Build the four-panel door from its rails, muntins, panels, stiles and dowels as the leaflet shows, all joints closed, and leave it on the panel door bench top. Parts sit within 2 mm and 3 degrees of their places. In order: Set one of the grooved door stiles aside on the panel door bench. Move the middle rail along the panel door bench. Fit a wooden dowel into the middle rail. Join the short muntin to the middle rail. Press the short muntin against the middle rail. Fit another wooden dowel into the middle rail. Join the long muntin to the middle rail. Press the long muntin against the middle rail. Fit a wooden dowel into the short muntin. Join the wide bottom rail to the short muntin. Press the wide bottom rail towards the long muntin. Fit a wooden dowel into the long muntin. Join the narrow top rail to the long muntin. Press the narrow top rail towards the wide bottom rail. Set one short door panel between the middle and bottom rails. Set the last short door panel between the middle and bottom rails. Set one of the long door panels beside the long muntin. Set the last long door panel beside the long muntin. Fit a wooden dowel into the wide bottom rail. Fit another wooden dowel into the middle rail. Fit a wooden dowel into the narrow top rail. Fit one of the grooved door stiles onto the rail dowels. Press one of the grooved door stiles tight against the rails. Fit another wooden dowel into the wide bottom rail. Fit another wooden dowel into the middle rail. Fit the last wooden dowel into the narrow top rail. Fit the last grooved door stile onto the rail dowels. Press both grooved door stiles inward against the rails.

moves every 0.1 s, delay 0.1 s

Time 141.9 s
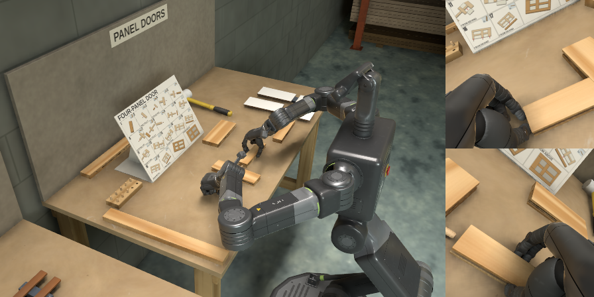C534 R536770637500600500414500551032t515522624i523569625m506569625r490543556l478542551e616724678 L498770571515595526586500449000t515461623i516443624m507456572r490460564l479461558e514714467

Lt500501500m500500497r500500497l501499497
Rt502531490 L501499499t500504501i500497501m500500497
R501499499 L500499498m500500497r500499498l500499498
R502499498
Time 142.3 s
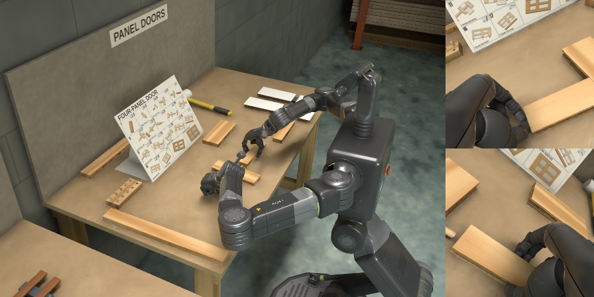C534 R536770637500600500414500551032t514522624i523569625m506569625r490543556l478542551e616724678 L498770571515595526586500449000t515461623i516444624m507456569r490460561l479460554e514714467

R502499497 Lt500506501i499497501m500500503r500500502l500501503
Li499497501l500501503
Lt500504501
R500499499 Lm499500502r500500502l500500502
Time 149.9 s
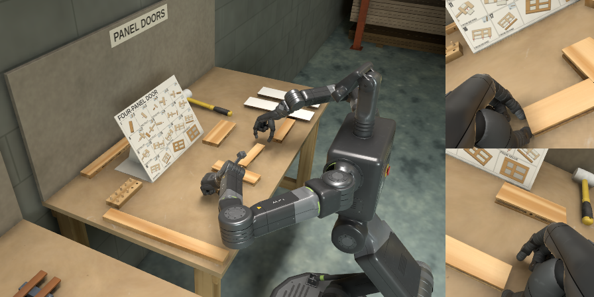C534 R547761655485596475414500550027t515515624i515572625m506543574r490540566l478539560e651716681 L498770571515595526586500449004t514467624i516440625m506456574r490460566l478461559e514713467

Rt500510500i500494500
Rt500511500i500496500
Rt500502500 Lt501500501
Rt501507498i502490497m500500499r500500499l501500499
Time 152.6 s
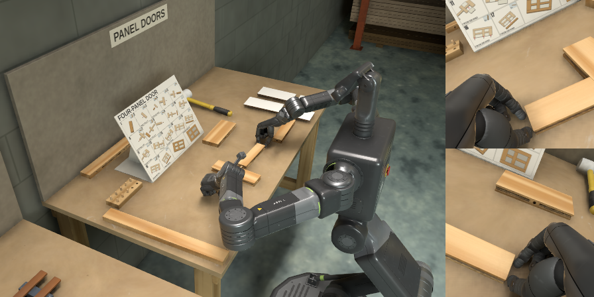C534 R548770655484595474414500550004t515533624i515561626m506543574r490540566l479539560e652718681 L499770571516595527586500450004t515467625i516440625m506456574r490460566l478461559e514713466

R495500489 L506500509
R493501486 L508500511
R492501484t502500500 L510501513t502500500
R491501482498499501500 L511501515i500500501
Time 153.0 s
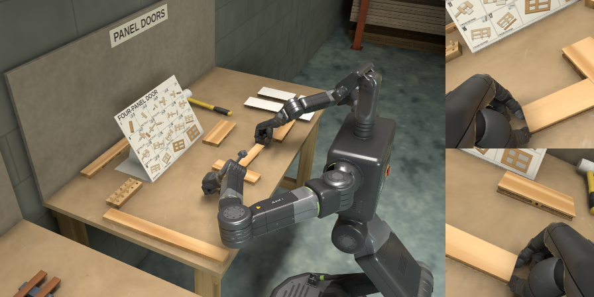C534 R546770653485596475415500552004t513534624i515561626m506543574r490540566l479539560e649719681 L499770573515595526587500451004t513466625i515440625m506456574r490460566l478461559e513714468

R490502480i500499499 L513501517
R489502478t503499501 L515502518t503501500
R490502478 L515502517
Rt503500500i501497499
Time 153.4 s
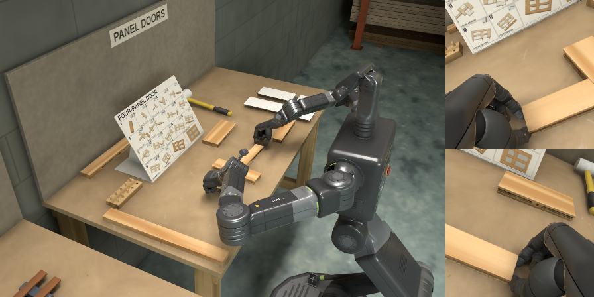C534 R545770652485596477416500555004t513535624i515563625m506543575r490540566l479539560e646721681 L500770574513596525588501453004t513466624i515439626m506456574r490460566l478461559e512714472

Rt503504499i501492498m500500498r500500498l500500498 Lt504502500
Rt503507498i502489497m500500497r500500497l501500497 L514503517t505502500
Rt503508498i502488497m500500497
R490502478t503508498i502487497m500500497r500500497l501501497 L515503517t506501500
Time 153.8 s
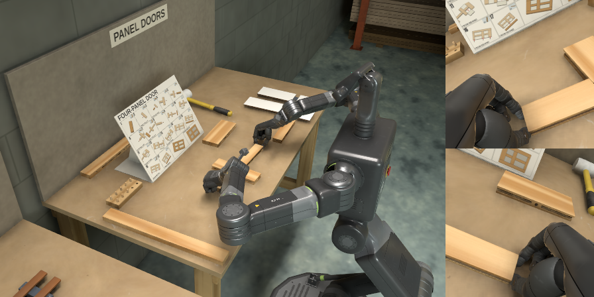C534 R545770652484596478417499555000t513538623i515563625m506543572r490540564l479539558e646721681 L500770574512596525589501454004t513467624i515440626m506456574r490460566l478461559e512714472

R489502476i502488497m500500497r500500497 L516503519i500501500
R489502474t503502499i502489497m500500497l500500498 L517503520t507501501
R499500500500500500500t503500500i502490497m500500497r500500497l500500498 L499500500500500500500
Rm500500497l500500498 Li501500499
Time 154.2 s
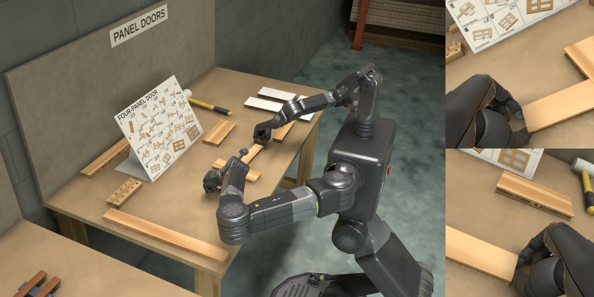C534 R545770652484596478417499556000t514542622i516560625m506544569r490540561l479540555e646721681 L500770574512596524589501454004t513467624i515440626m506456574r490460566l478461559e512714472

Rm500500497r500501497l500501498 Lt508501501
Ri500498500m500500497l500501498 Li500499500
Rm500500497r500501498l500501498 L502500501t505499500
Lt506501500i499497501
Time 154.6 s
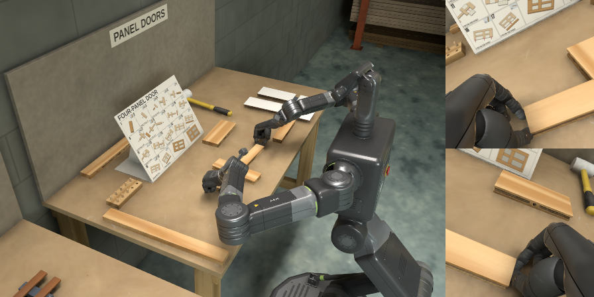C534 R545770653484596479417499556000t515541622i517554624m506544565r490541558l478541552e646721681 L499770574512596524589501454005t515468625i516440625m506456574r490460566l478461559e512715472

R501499499498498500500t501498501i500501500m500500501r500500501l501500500 L501499499501501499500t506507500i499493500
R504497500497496501500t500492502i499507501m500500505r500500503l500500503 L501497496502503498500t506508500
R506491502497495502500t500486502i499512501m500500509r500499508l501497505 L501492493503504498500t506508500
R507485503497495502500t500486502i499512502l500498506 L501486491503504498500
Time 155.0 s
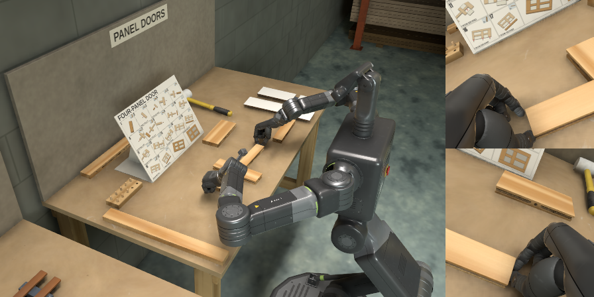C534 R546769653484596475415500553002t515535624i516560625m507543569r490541561l479540555e649720681 L499769573514596526587500451016t519475625i515433625m506456574r490460566l478461559e513714469

R506479504498497501500t500490501i499508501m500500505 L500480491t501502500
R505476504499498500500t500496500i499503500l500500503 L498476493501501499500t496499500
R503476503t500499500r500500501 L498478496t495497500
R502481502 L498482497
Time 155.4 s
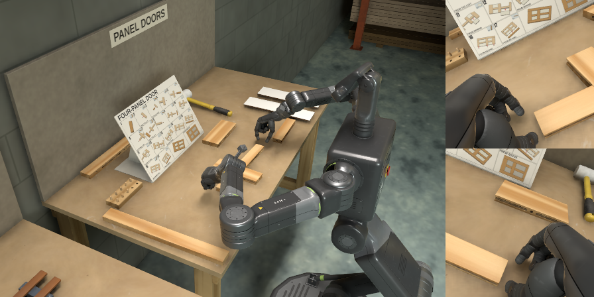C534 R548761655484595473413500550015t515526624i515567625m507544574r490540565l479539559e652717681 L499761571516595527586500449017t518476625i515433625m506456574r490460566l478461559e514711466

R501488501 L499489498t498498500
L500495498
Lt499500500
hold
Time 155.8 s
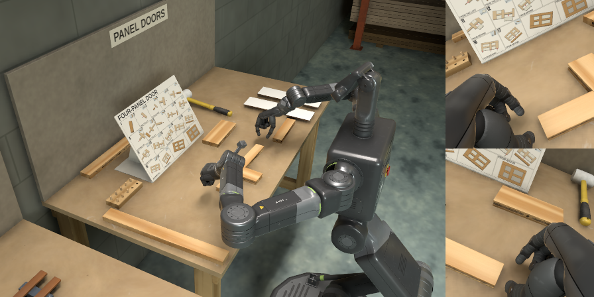C534 R548758655485595473413500550015t515526625i515567625m507544574r490540566l479539560e652715681 L498758570516595527586500449015t515474624i515433625m506456574r490460566l478461559e515709465

hold
hold
R500499499
L499499499
hold
R500499499
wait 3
Lt500503501i500496501
Lt499513502i499484502
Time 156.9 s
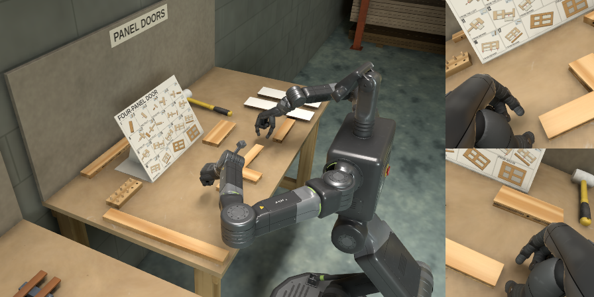C534 R548758655485595473413500550015t515526625i515567625m507544574r490540566l479539560e652715681 L498758570516595527586500449015t515474624i515433625m506456574r490460566l478461559e515709465

Lt500526501i500475501
Lt500530499i500468498
Lt501526496i501476496
hold
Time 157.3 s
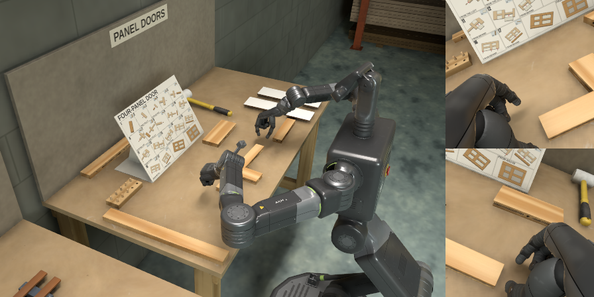C534 R548758655485595473413500550015t515526625i515567625m507544574r490540566l479539560e652715681 L498758570516595527586500449051t515497626i515408627m506456574r490460566l478461559e515709465

hold
Li500499500
Lt500501500
hold
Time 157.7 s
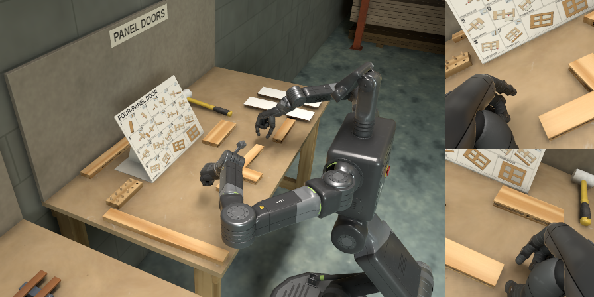C534 R548758655485595473413500550015t515526625i515567625m507544574r490540566l479539560e652715681 L498758570516595527586500449072t515512623i515394623m506456574r490460566l478461559e515709465

hold
L492496500497501503500t500493502i500502501
L482493500494503506500t500488502i500507502e496490508
L472489500492504509500t500489501i500511502e495486512
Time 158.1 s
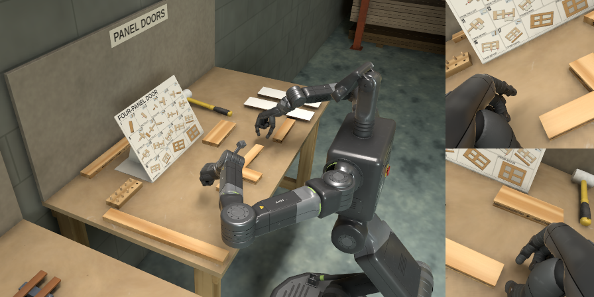C534 R548758655485595473413500550015t515526625i515567625m507544574r490540566l479539560e652715681 L497757570515595526586500449071t515511623i515394624m506456574r490460566l478461559e515709465

L466488500490505511500t500490499i500512501
L462487500488506513500t500492495i500512495
L460490500487506513500t499490489i499510491
L460493500488506513500t500488484i500511484
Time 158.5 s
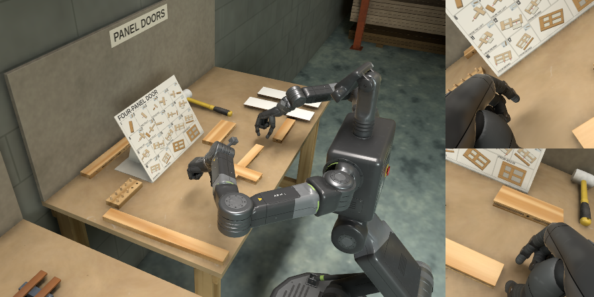C534 R548758655485595473413500550015t515526625i515567625m507544574r490540566l479539560e652715681 L483753569503599511582504442049t516496624i516410625m506456574r490460566l478461559e512704471

L460496500488506513500t501490486i501510486
L460497499488506514500t501489492i501510492e495493520
L461499499488506514500t501490497i501510497e496493518
L460499499488506514500t501489499i501511499
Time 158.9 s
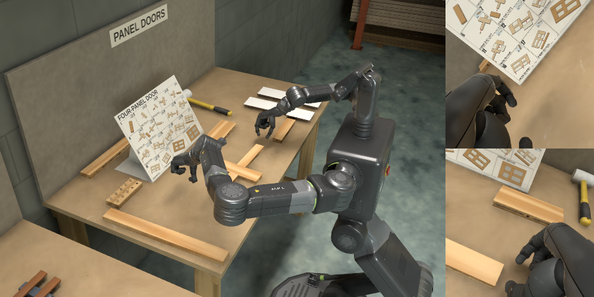C534 R548758655485595473413500550015t515526625i515567625m507544574r490540566l479539560e652715681 L464751569483598492574507434025t516481607i516426608m506456574r490460566l478461559e509700480

L461500499488506514500t500498499i501503498
L461500499488506514500t499504500i500501500
L461501499487506514500t500501500i500502501
L460501499487506514500
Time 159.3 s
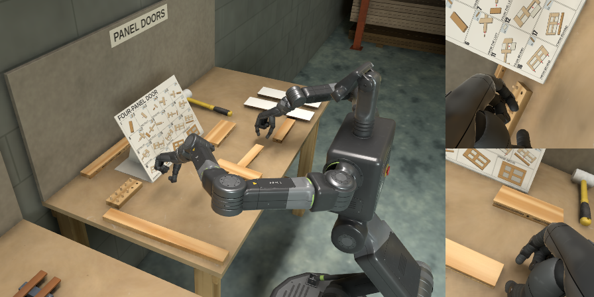C534 R548758655485595473413500550015t515526625i515567625m507544574r490540566l479539560e652715681 L449752568466592479568508427017t517476606i517432607m506456574r490460566l478461559e508700486

L460502499488507514500t501496500e498501520
L460504499488507514500t501495500e498503522
L460506499488506514500t500494498i501506497m500500499r500500499l501500499e499506523
L461508499488506513500t500499500i500501500m500501500r500500501l501500501
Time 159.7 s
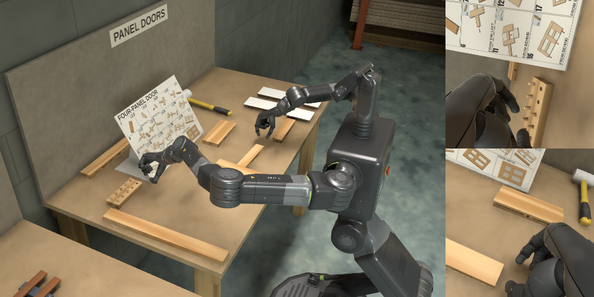C534 R548758655485595473413500550015t515526625i515567625m507544574r490540566l479539560e652715681 L429752567446576465558505419013t517473606i517434608m506456574r490460566l478461559e507702498

L463510498489506512500t500500499i500502499r499500500
L469512498491505511500t500501501i499498501m500500501r500500501l500500501
L477516498493504509500
L487515499496503505500
